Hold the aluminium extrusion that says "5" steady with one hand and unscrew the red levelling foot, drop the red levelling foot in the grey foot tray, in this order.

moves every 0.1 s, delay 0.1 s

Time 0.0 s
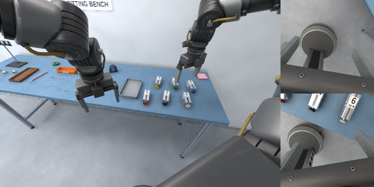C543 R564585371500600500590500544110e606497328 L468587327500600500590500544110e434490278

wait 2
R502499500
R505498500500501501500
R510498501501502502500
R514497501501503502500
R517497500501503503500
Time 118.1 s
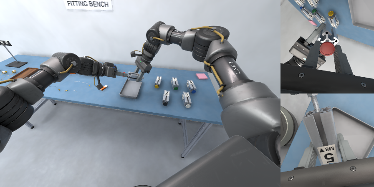C544 R498607399457589487455491589040e569538359 L484593390575550543434551556029e417560299

L500500500451467472500
L500500500451467472500
L499500500450467472500
L499499500450466472500
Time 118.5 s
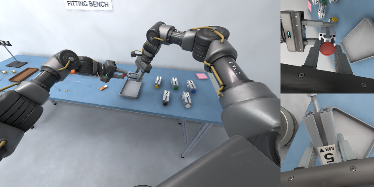C544 R498607399457589487455491589040e569538359 L484593390575550543455587480029e420564299

L499500500450467472500
L499499499451467472500
L499499499450467472500
L499499499451467472500
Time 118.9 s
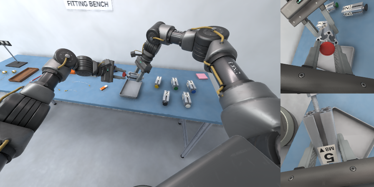C544 R498607399457589487455491589040e568538359 L484593390575550544510557419029e424567300

L499499499451468472500
L499499499451468472500
L499499499450467471500
L499499499451467472500
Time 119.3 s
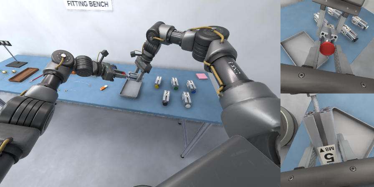C544 R498607399457589487455491589040e568538359 L484593390575550543557485419029e427568300

L498499499451468472500
L498498499457471475500
L499499499464476479500
L499499500479486488500
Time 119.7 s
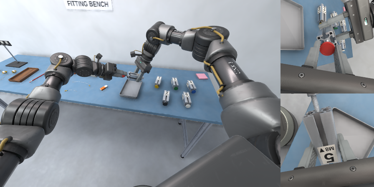C544 R498607399457589487454491588040e568538359 L483593390575550543563427475029e430570301

L499499500492494495500
hold
hold
hold
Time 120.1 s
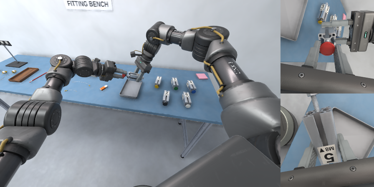C544 R498607399457589487454491588040e568538359 L483593390575550544559420491029e430570301

L499498500513509508511
L499499500527518516500
L500499500539526523500
L501500500545530526500
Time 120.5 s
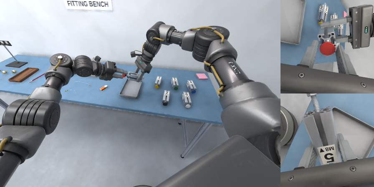C544 R498607399457589487455491589040e569538359 L483593390575550543565433465040e429569301

L501499501549532528500
L500500500550533528500
L501500500550533528500
L500499500550533528500
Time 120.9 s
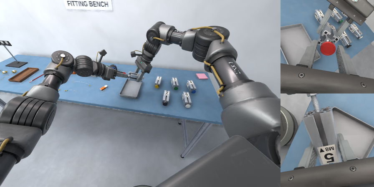C544 R498607399457589487455491589040e569538359 L484593390575550544550499414040e426567300

L500499500549533528500e495496498
L500500499550533529500
L500499500549532528500
L500499499549532528500
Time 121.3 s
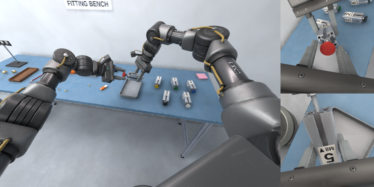C544 R498606399457589487454491589040e568538359 L484592390575550544498568426040e423566300

L500499499549533528500
L499500499549533528500
L500499500549533528500
L500500500550533528500
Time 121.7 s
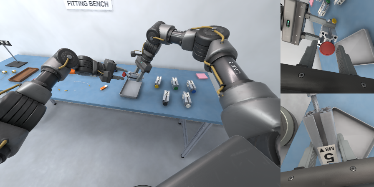C544 R498606399457589487454491589040e569538359 L484592390575550543452586484040e420563299

L500500500550533528500
L500500499550533528500
L499499499549532528500
L500499499550533528500
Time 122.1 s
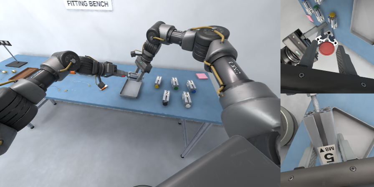C544 R498607399457589487454491589040e569538359 L484592390575550543436538567040e415558298

L500499500550533528500
L500500500549532527500
L500500499543528524500
L499500499533522519483
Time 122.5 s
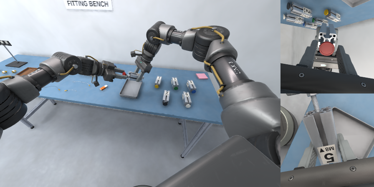C544 R498607399457589487454491589040e568538359 L484592390575550543472464589040e412552297

L500499500509506505500
L500499500484489491500
L500500500464476479500
L499499500455470474500
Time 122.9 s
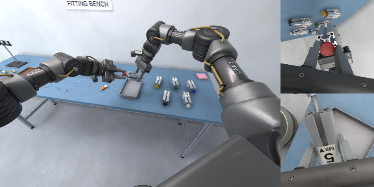C544 R498606399457589487455491589040e569538359 L484592390575550543476460588029e413553297

L500500500450467472500e509517502
L500500500450466472493
L500500500450466471504
L500500500451466472500
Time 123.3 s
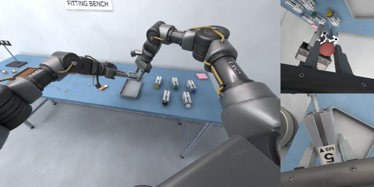C544 R498606399457589487455491589040e569538359 L484592390575550543437534570029e416559298

L499499500451467472500
L499500500451467472500
L500500500450467472500
L500500500450467472500
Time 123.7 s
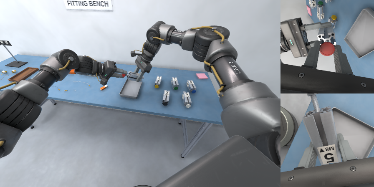C544 R498606399457589487455491589040e568538359 L484592390575550543445584499029e420563299

L500500500451467472500
L499500500451467472500
L499499500451467472500
L499499499450467472500
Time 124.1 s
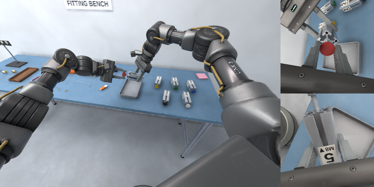C544 R498606399457589487455491589040e568538359 L484592390575550544494571429029e423566300

L499499499450467472500
L499499499450467472500
L499499499451467472500
L499499499450467471500
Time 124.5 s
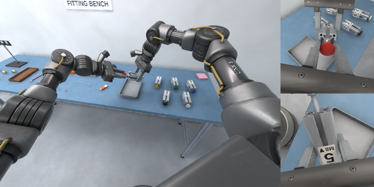C544 R498606399457589487455491589040e568538359 L483592390575550544548504412029e427568300

L498499499450467471500
L498499499452468472500
L499499499458472475500
L499499499465476479500
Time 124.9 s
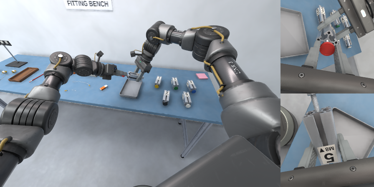C544 R498606399457589487454491588040e568538359 L483592390575550543566436461029e429569301

L499499499479486488500
L499498500491494495500
hold
hold
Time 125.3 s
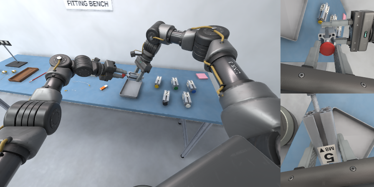C544 R498606399457589487454491588040e568538359 L483592390575550543559420490029e430570301

hold
L499499500513509508511
L499499500527518515500
L499499500540526522500
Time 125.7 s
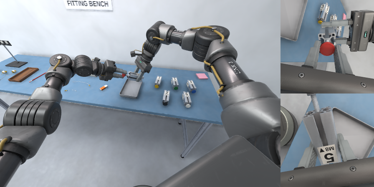C544 R498606399457589487454491589040e569538359 L483592390575550543562425479037e430568301

L501500500546530526500
L501500500549532528500
L501500500550533529500
L501500500550533529500
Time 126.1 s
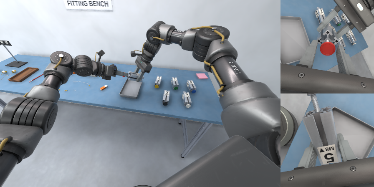C544 R498606399457589487455491589040e569538359 L483592390575550544559479422040e427567300

L500499500550533529500
L499499499550533528500
L500499499549533528500
L500500500550533528500
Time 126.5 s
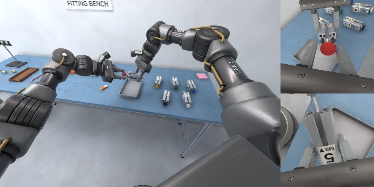C544 R498606399457589487454491589040e569538359 L483592390575550543513553416040e423566300

L500499500550533528500
L500500499550533528500
L500499499549533528500
L500500499549532529500e491493499
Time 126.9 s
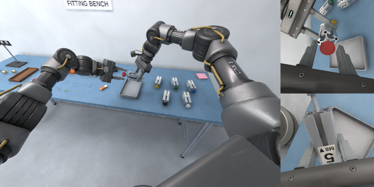C544 R498606399457589487454491589040e568538359 L484592390575550543457587474040e419563299

L499499500550532529500
L500499500550533528500
L500500500549533528500
L500500500549533528500
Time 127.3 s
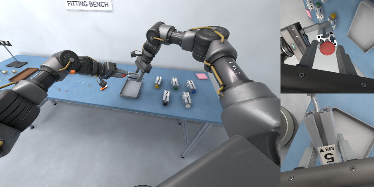C544 R498607399457589487454491589040e569538359 L483593390575550543434554551040e416560298

L500499499550533528500
L499499499550533528500
L500500499548532527500
L500499500543529525500
